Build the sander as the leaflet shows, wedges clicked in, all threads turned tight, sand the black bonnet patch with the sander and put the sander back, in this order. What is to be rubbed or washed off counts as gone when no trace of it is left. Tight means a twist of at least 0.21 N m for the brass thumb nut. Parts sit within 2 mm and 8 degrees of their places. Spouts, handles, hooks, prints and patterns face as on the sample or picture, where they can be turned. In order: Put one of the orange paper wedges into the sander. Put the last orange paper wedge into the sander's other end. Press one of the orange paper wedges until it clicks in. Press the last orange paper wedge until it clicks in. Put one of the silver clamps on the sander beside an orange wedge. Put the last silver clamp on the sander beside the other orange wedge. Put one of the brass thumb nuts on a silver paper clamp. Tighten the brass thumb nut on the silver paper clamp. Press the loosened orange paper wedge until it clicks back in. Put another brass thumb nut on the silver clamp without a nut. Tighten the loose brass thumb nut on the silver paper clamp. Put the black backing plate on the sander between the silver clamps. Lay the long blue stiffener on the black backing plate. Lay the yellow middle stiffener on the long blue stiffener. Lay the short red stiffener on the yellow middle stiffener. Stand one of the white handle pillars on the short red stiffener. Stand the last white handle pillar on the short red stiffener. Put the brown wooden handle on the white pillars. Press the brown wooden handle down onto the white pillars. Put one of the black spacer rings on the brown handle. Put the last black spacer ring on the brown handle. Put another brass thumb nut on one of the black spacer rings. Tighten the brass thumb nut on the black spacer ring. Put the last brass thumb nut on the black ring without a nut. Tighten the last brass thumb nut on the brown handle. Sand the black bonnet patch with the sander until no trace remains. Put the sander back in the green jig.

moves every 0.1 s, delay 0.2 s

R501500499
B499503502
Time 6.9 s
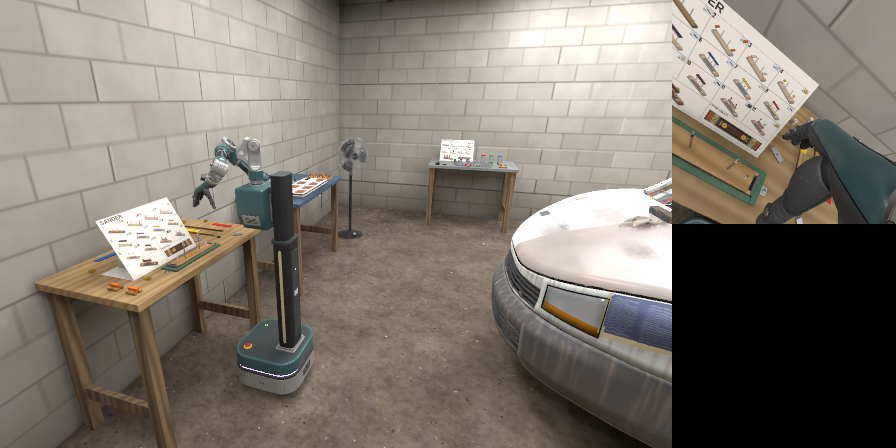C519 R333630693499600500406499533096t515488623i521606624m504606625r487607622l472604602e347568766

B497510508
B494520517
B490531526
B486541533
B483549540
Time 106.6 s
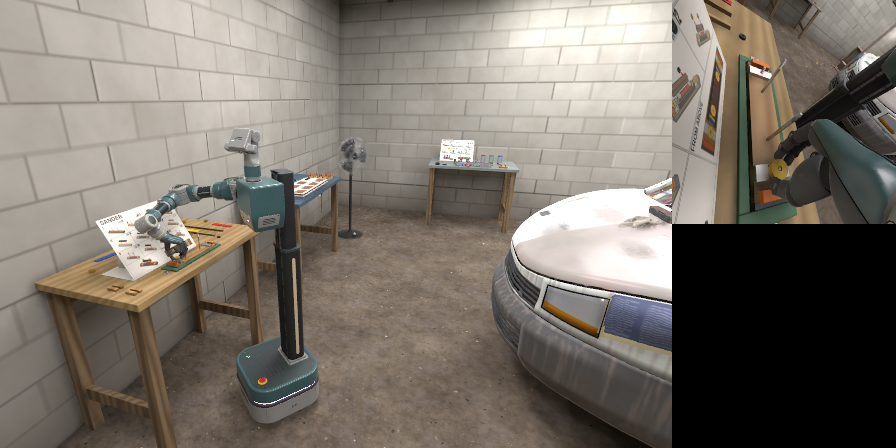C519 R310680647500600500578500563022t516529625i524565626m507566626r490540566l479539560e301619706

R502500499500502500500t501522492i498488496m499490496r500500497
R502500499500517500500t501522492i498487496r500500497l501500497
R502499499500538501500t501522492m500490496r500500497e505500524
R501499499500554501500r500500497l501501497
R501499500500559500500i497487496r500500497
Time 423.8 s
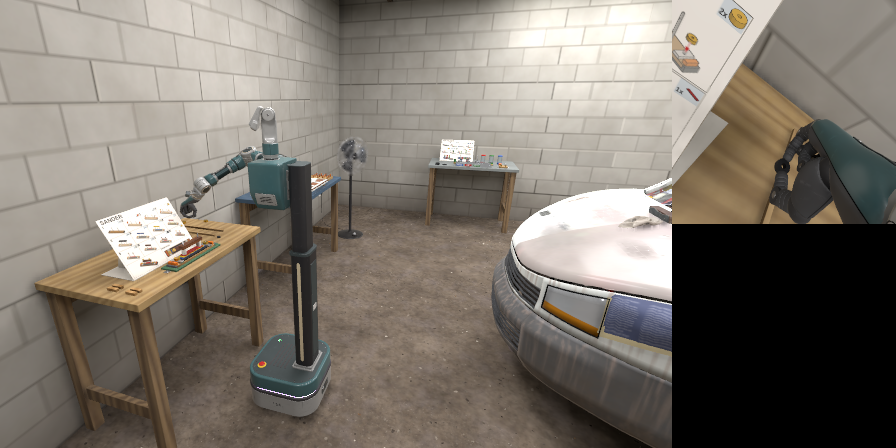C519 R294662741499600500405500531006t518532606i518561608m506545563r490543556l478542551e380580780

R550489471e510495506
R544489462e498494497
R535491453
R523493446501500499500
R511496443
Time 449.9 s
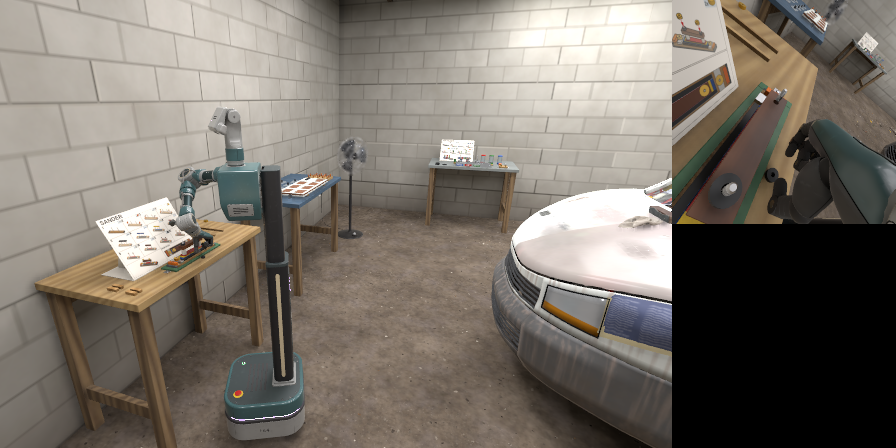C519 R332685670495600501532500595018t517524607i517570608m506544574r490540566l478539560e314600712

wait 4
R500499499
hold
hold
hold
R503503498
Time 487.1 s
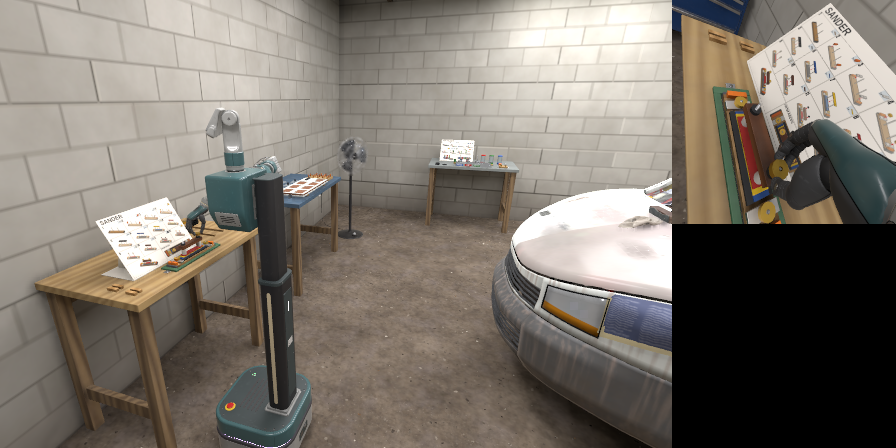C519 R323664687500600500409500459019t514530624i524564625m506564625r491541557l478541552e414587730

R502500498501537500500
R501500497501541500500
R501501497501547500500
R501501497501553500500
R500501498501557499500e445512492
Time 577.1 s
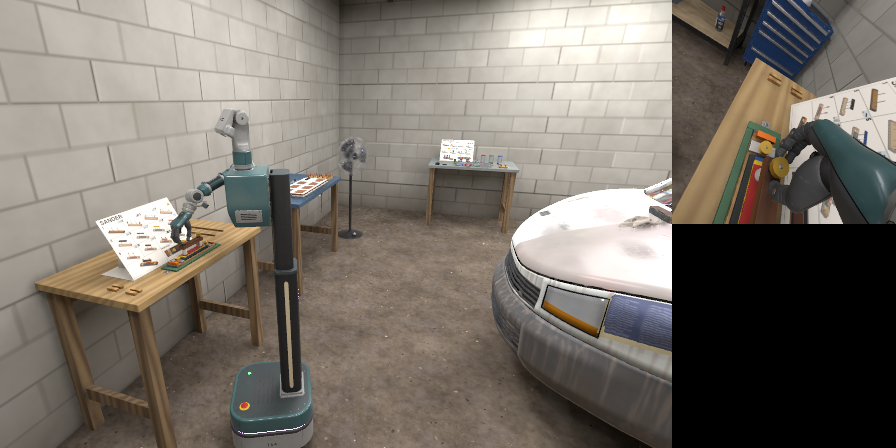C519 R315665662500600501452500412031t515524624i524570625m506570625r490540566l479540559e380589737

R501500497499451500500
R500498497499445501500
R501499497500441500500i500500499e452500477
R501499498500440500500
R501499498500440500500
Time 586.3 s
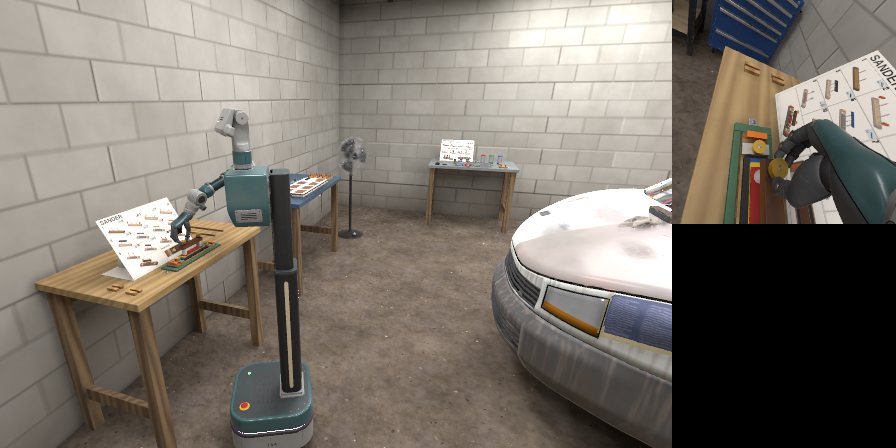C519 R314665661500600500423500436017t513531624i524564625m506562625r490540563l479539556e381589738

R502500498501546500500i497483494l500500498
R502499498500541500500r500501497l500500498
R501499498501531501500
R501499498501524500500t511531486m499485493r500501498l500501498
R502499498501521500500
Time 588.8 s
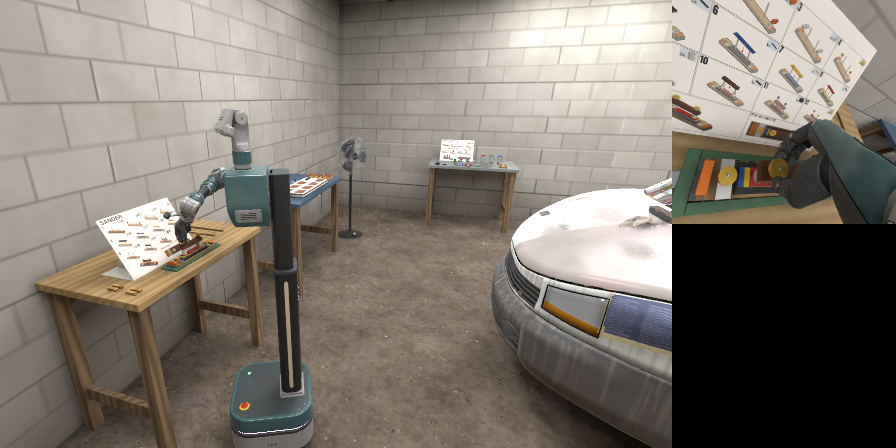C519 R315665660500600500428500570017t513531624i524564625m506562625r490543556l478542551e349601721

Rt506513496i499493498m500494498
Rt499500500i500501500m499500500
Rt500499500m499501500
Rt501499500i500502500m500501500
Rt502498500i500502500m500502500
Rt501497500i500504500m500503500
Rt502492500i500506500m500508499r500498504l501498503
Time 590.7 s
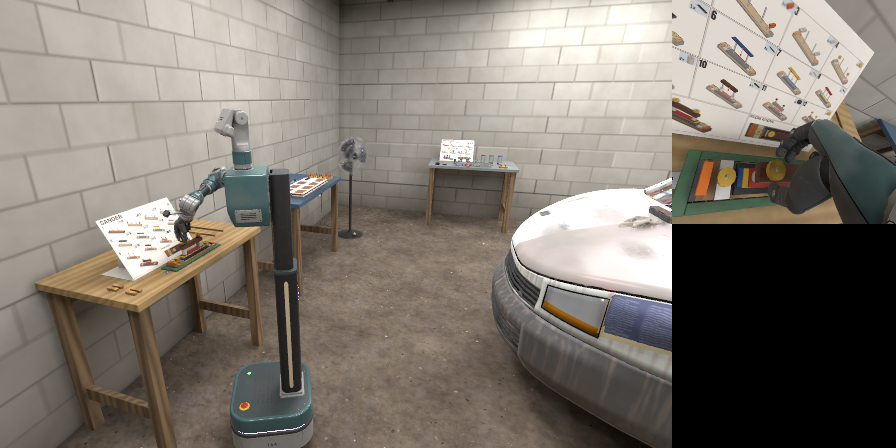C519 R314662660500600500429500570034t515522624i524571625m507571625r490540566l479540559e349599722

hold
hold
hold
hold
hold
B498495500
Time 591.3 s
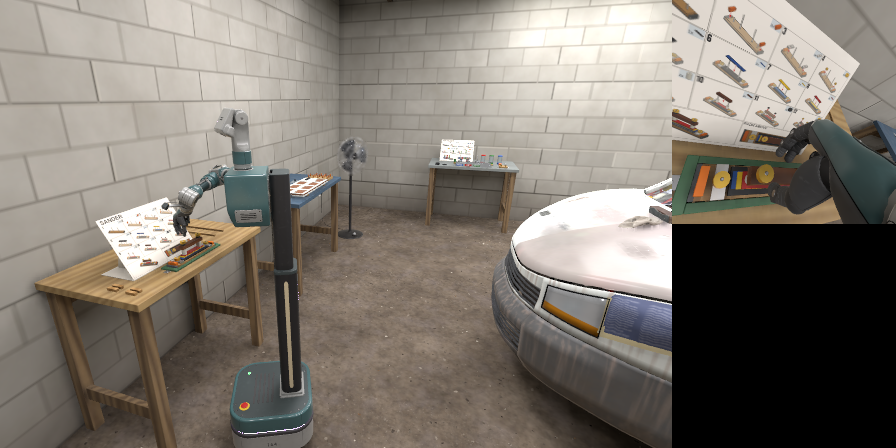C519 R315655660500600500429500570034t515522624i524571625m507571625r490540566l478539560e350597722

B494485500
B489474500
B486467499
B486468499
B490477499
hold
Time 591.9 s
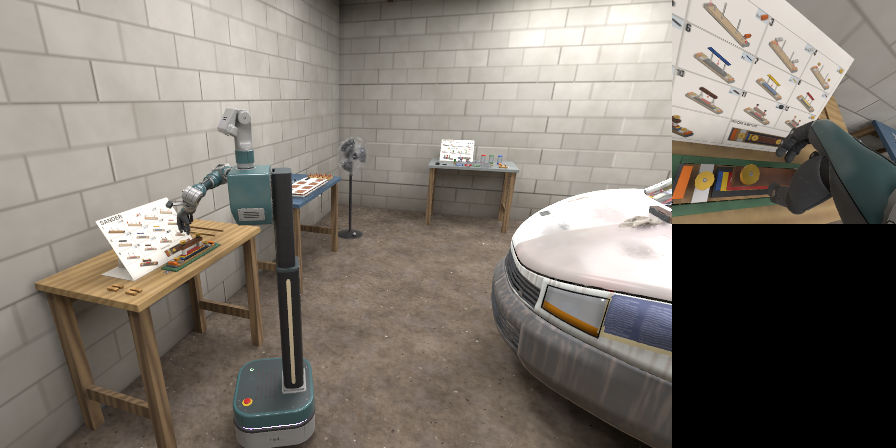C519 R317655669500600500429500570034t515522624i524571625m507571625r490540566l478539560e353597731

hold
hold
hold
hold
hold
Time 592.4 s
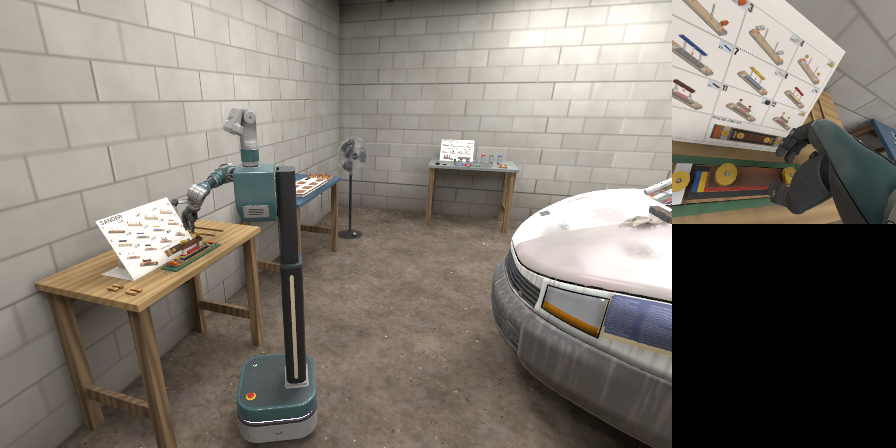C519 R319654674500600500429500570034t515522624i524571625m507571625r490540566l478539560e353597736

hold
hold
hold
hold
R501500499500497500500t500499500i500501500m500501500
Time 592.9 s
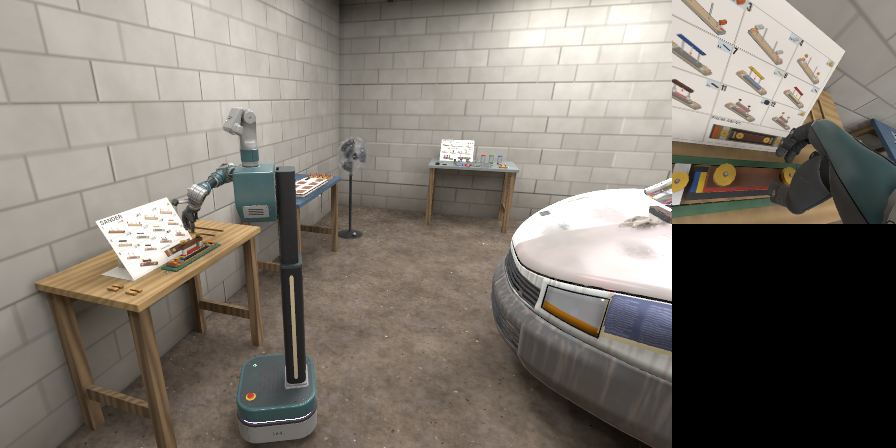C519 R319655675500600500429500570034t515522624i524571625m507571625r490540566l478539560e354597737

R501501499500493500500t500493500i500507500m500507500
R501502499500488500500
R500503498500485501500
R500503498500483500500
R500503498500482500500
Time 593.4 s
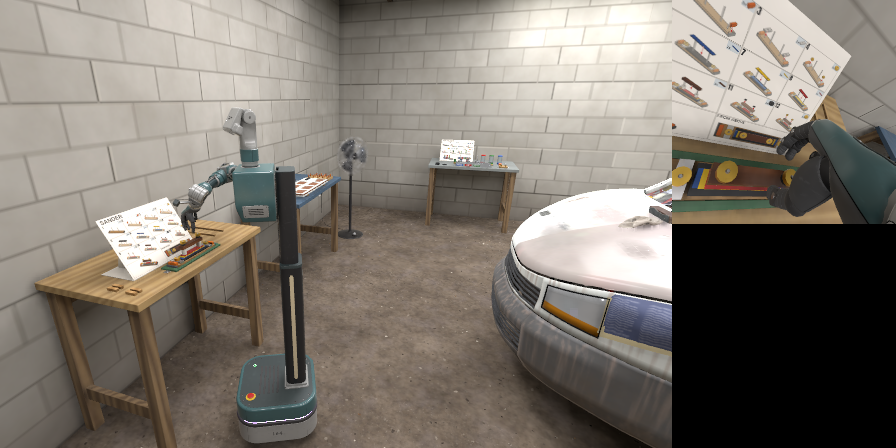C519 R319655675500600500423500564045t514517624i524577626m507577625r490540566l478539560e356597738

R500503498500483500500
R500503498500484501500
R500502498500488501500
R500501498500492500500
R500501499500496500500
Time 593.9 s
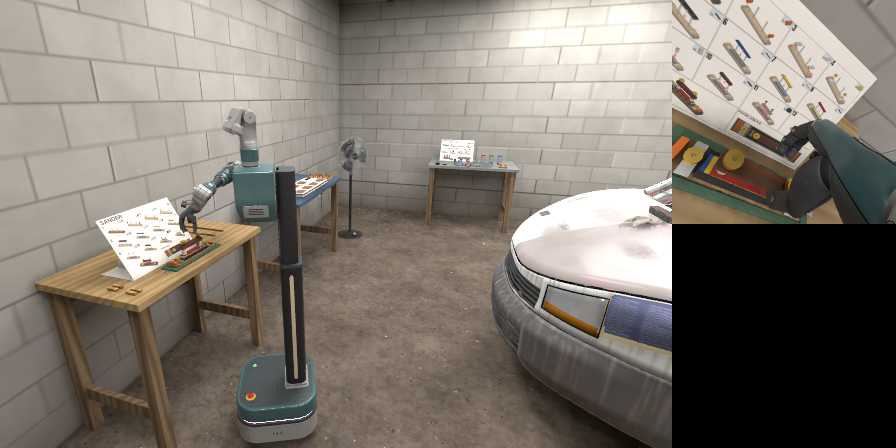C519 R318657674500600500408500539048t514515624i524578626m507578625r490540566l478539560e363595743

R501500499
hold
hold
hold
hold
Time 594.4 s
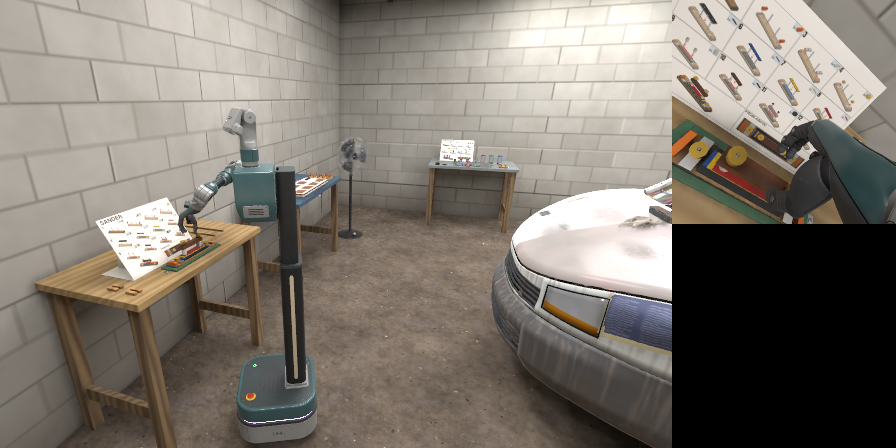C519 R318657674500600500405500532048t514515624i524578626m507578625r490540566l478539560e365595745

hold
R501500498
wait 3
R502507499499499500500
R503515499
R503519499
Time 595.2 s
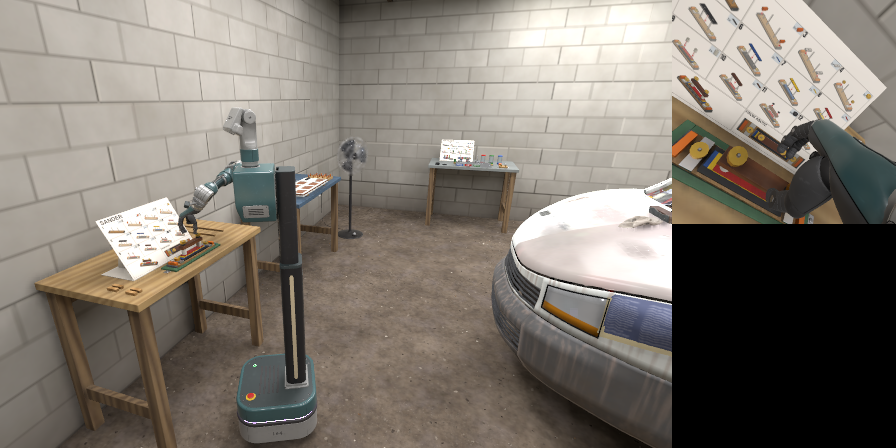C519 R318658674500600500405500532048t514515624i524578626m507578625r490540566l478539560e365595744

R502518498
R501517498
R501517499e498503498
R501515499
R501513499
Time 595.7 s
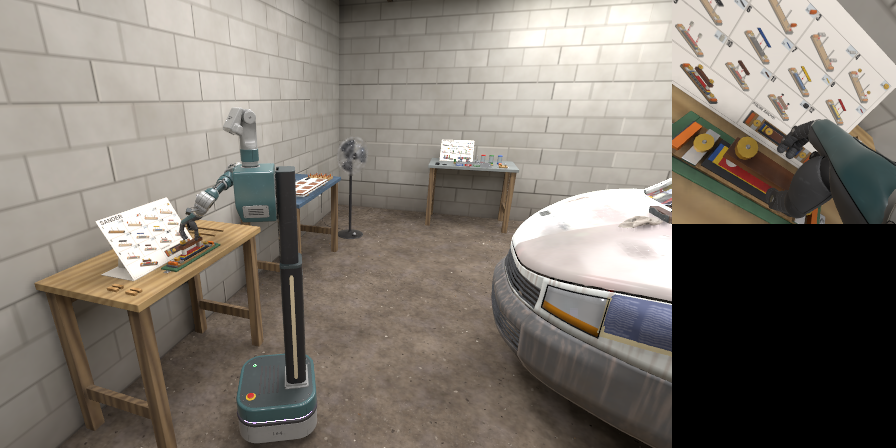C519 R318667674500600499405500531048t514515624i524578626m507578625r490540566l478539560e365598744

R502508499
hold
R501500499
hold
hold
R501499499t501505500i500495500m500495500
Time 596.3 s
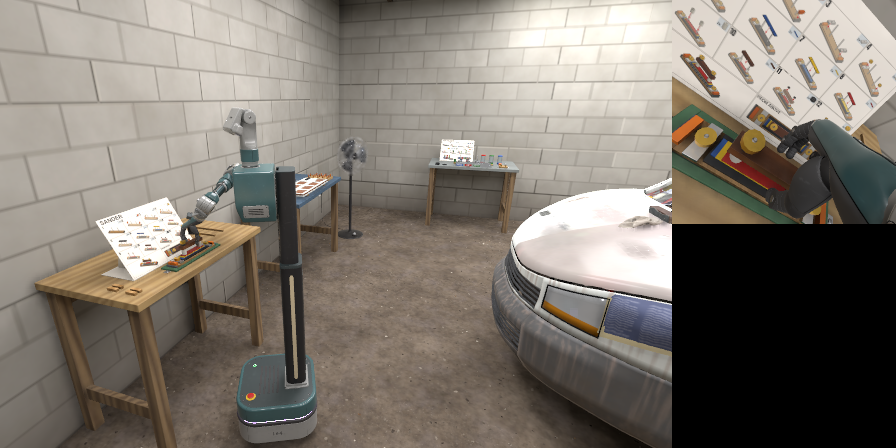C519 R319671674500600499405500531048t514515624i524578626m507578625r490540566l478539560e364599743

hold
Rt500505500i500495500m500495500
Rt500504500i500494500m500495500
Rt500504500i500494500m500495500
Ri500494500m500495500
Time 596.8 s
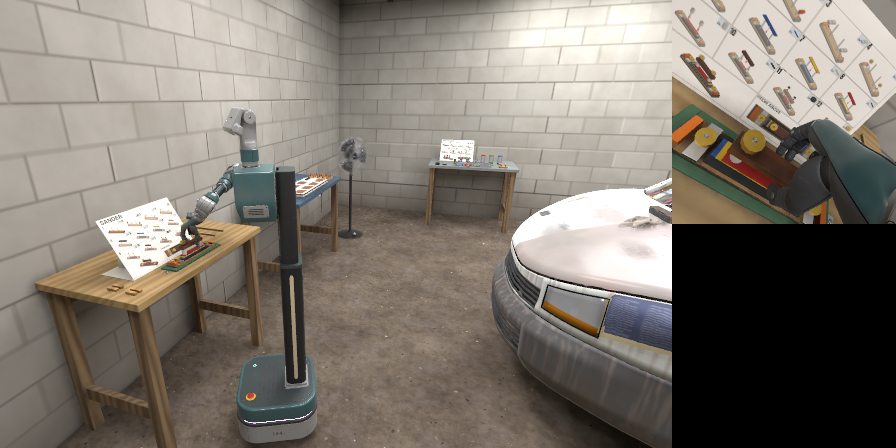C519 R318672674500600499405500531037t515520624i524572626m507573625r490540566l478539560e364600743

Rt500504500i500494500m500495500
Rt500504500i500499500m500495500
Rt500504500m500495500
Rt499500500i499497499m500499499
Rt501511497i499490498m499494497r500500499l501501499
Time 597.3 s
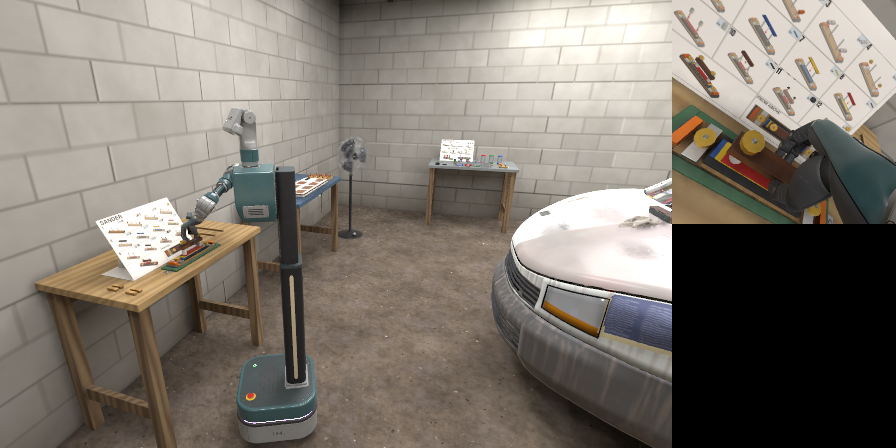C519 R318671674500600499405500531026t515526624i524567626m507566626r490540566l478539560e364599743

Rt502523493i498485496m499488495r500500497l501500497
Rt503531488i497482494m499484493l501500497
Rr500500497l501500497
Rt503531488i497482493m499484493r500500497l501501497
Ri498482494r500500497
Rr500500497l500500498
Rr500500497l500500498
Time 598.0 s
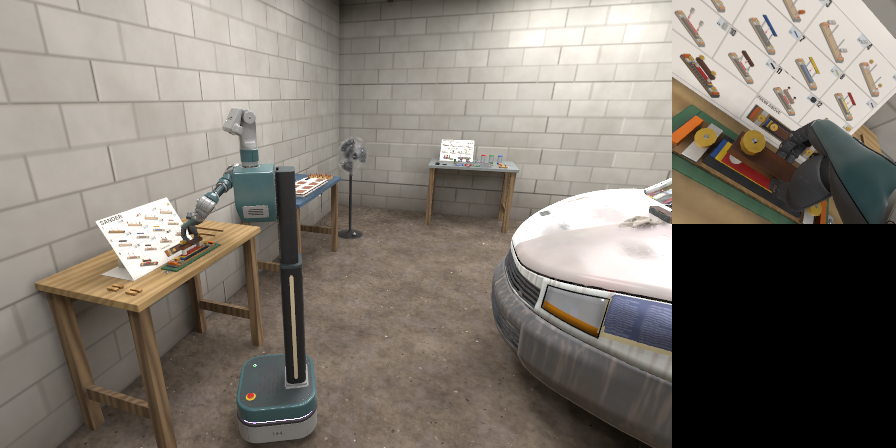C519 R318672674500600499405500531022t515528624i523565626m506565625r490540562l479539555e364600743

hold
hold
R501493499t503530488r500501498l500501499
R501485499
R498475498
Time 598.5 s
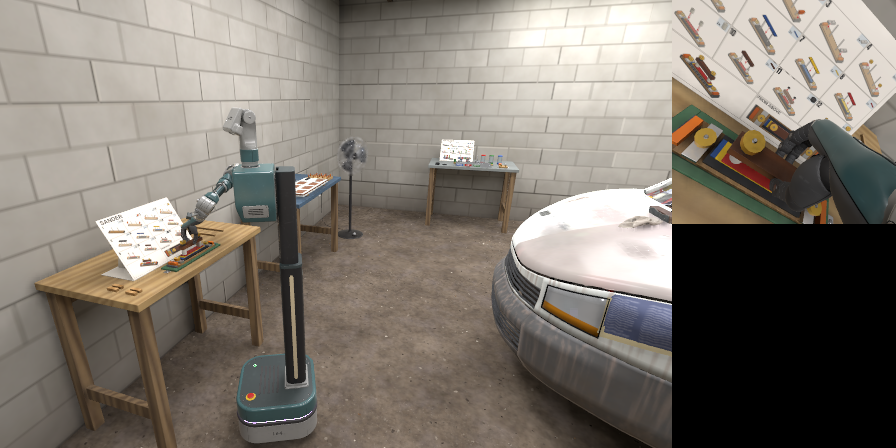C519 R318671674500600499405500531022t515528624i524565626m505565625r490540558l479540552e364600743

R495468498500499500500r499501499l500501499
R493457500500497500500
R494453507500495500500
R500457522500489501500m500485494r500502499
R508467537500484500500
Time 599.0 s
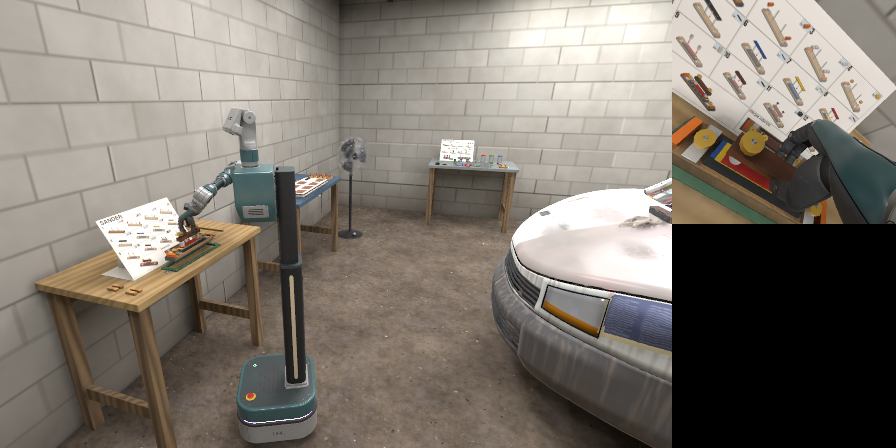C519 R316658674500600500404500529022t515527624i524564626m505564625r490542556l478542551e365596744

R514473547500480500500
R515475547499479501500
R514477546499479501500e583490506
R513477546500480500500
R513478546500479500500
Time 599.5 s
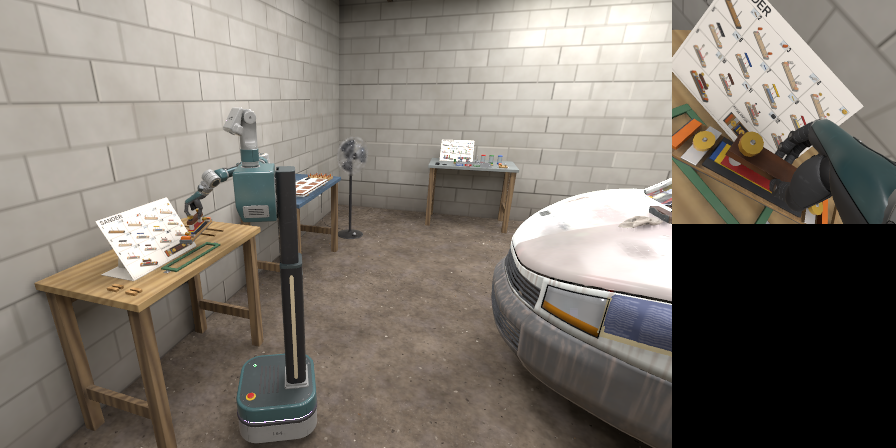C519 R321643694500600499400500500022t515527624i524564626m506565625r490543556l478542551e398586754

R514477546500479501500
R514477545500480501500
R513478542500481500500e528503494
R510483532500484500500e516507496
R507488522500488500500
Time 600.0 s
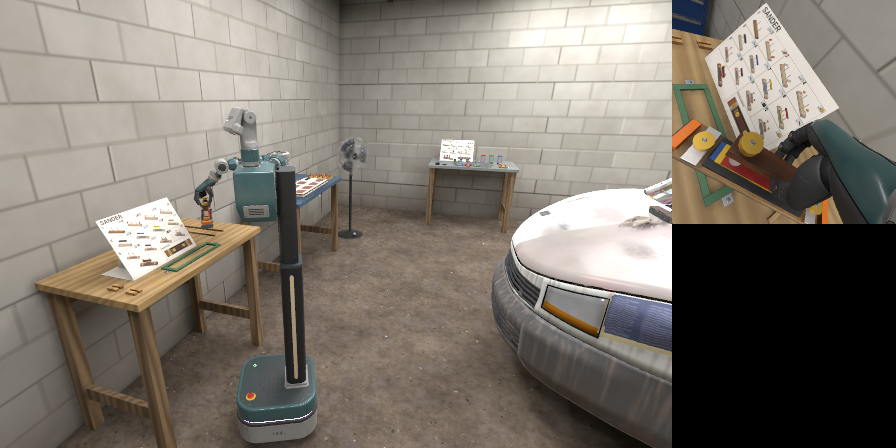C519 R327633718500600499406500467022t514527624i524564626m506565625r490543556l478542551e426583752

R504493510
hold
hold
hold
hold
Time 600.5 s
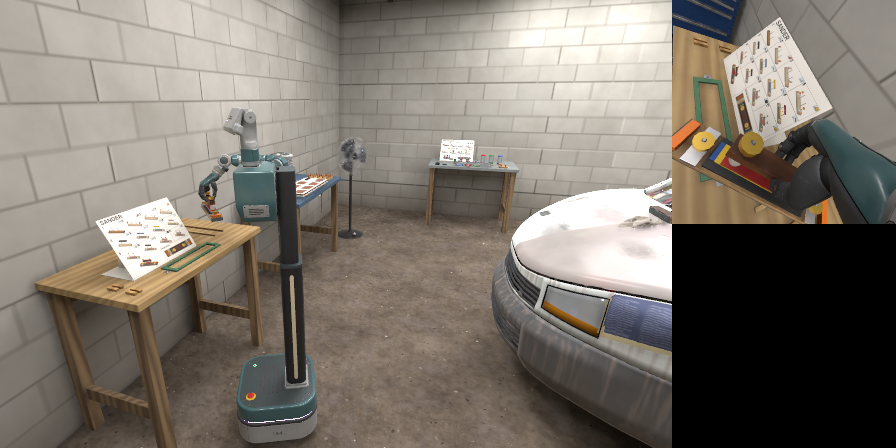C519 R329630726500600499411500454022t514527624i524564626m506565625r490543556l478542551e431585751

R501497499
hold
Rt505531488m499484493
hold
hold
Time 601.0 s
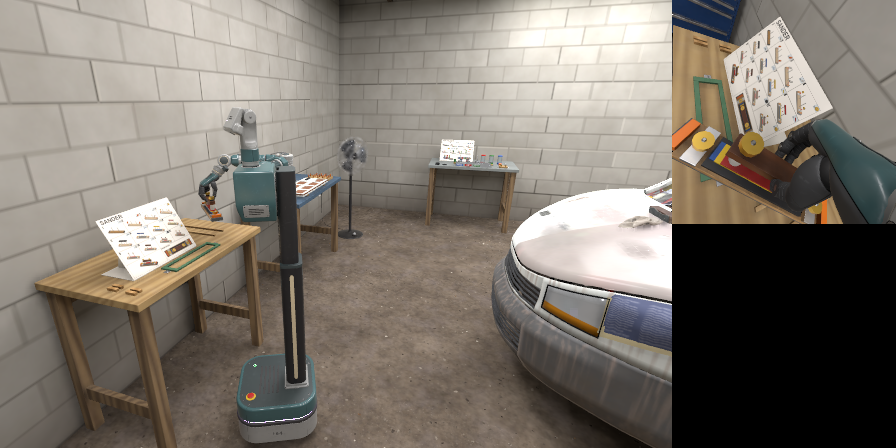C519 R329630726500600499411500454022t514527624i524564626m506565626r490543556l478542551e431585751

hold
hold
hold
hold
B499499500
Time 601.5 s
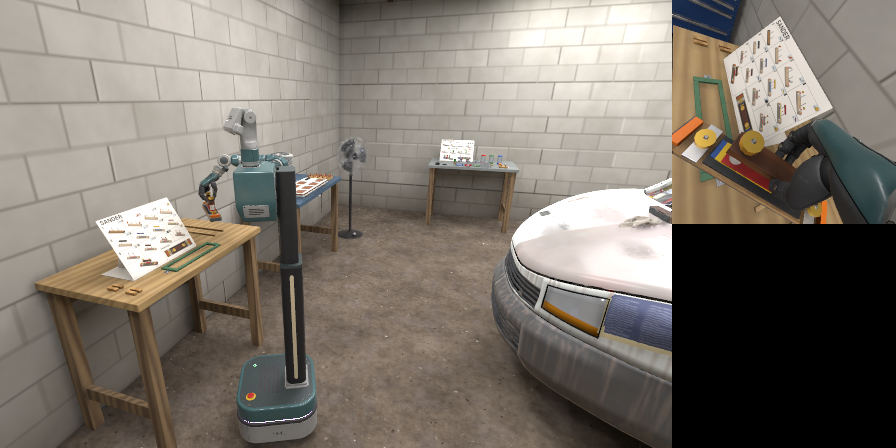C519 R329630726500600499411500454022t515527624i524564626m505564625r490543556l478542551e431585751

B498498500
hold
hold
hold
B499499500
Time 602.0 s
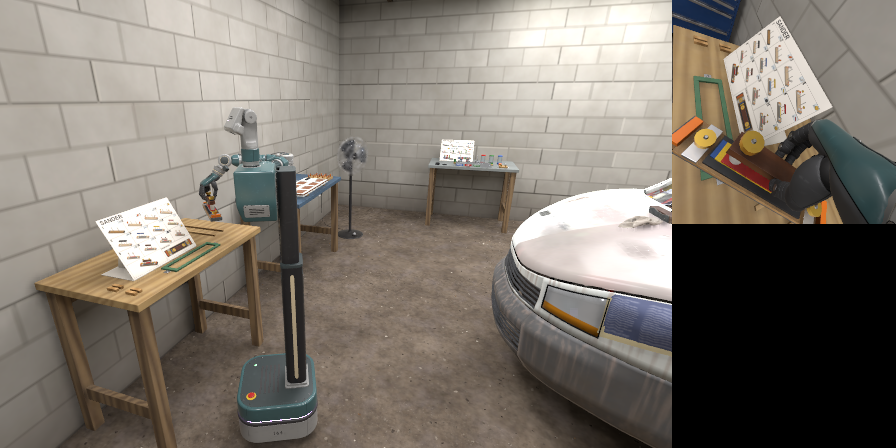C519 R330630727500600499411500454022t515527624i524564626m505564625r490543556l478542551e431585751

hold
B499499499
B499499499
B498498499
B497498500
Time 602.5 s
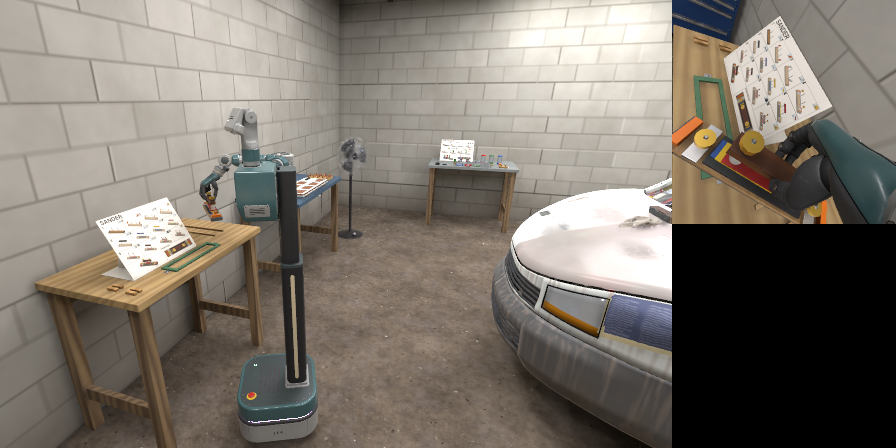C519 R330630727500600499411500454022t515527624i524564626m505564625r490543556l478542551e431585752

B497497500
B498497500
B498497500
B497497499
B496497499
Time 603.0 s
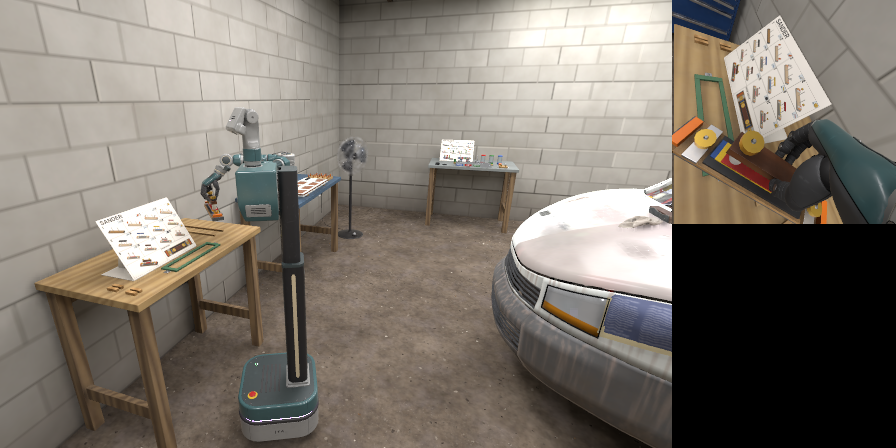C519 R332630729500600499411500454022t515527624i524564626m505564625r490543556l478542551e433585753

Rt503531488i497482493m500485493 B496497499
B497497500
B497496500
B496496500
B496496499
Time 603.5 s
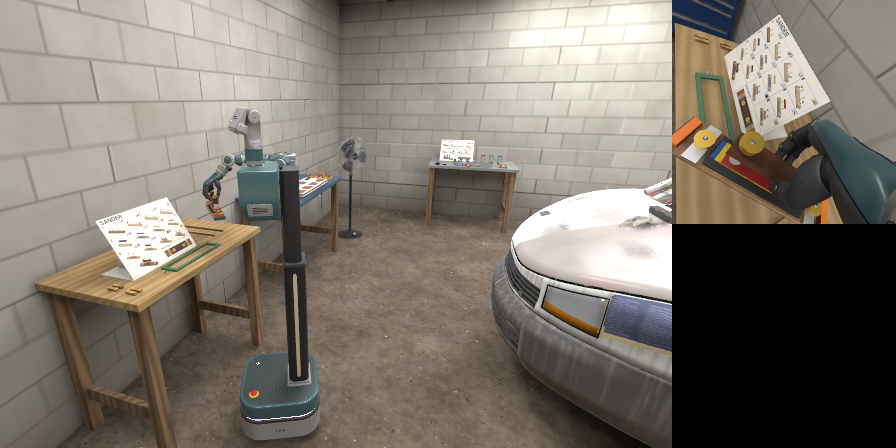C519 R333630730500600499411500455022t515527624i524564626m506564625r490543556l478542551e434585754

B496496499
B496496499
B496496500
B496496500
B496496499
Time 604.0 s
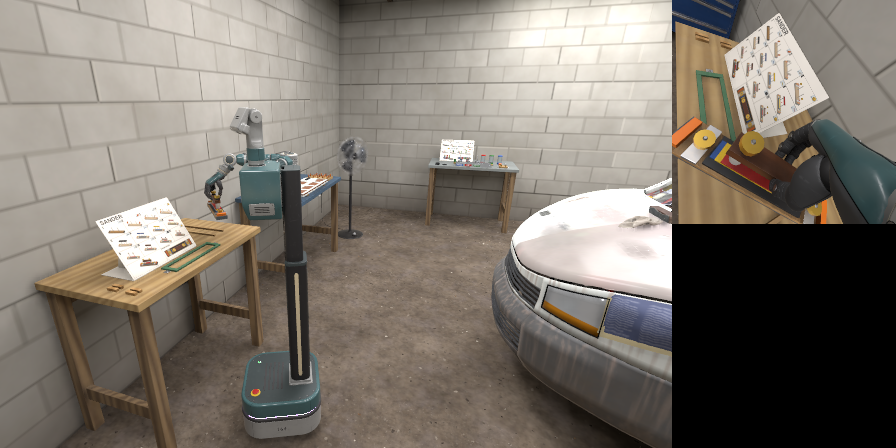C519 R335630733500600499411500455022t515527624i524564626m506564625r490543556l478542551e436585757

B495496499
B495496499
B496496500
B496496499
B496496499
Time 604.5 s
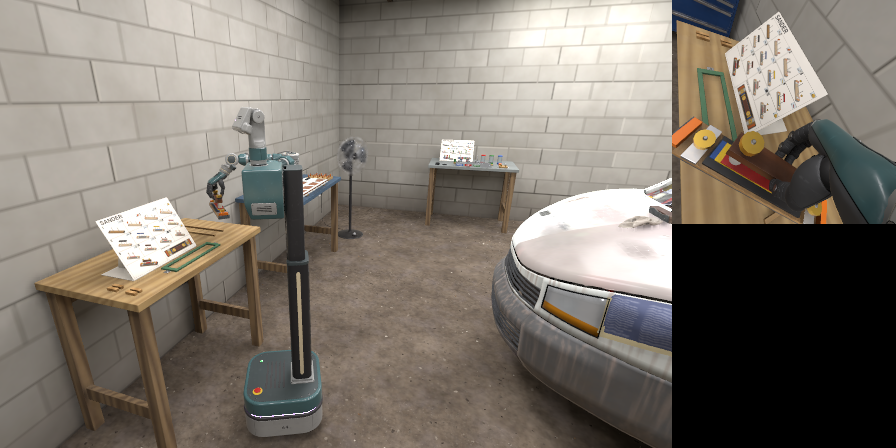C519 R337630735500600499411500455022t515527624i524564626m506564625r490543556l478542551e438585759

B496496499
B497496500
B497496500
B496496500
B496497499
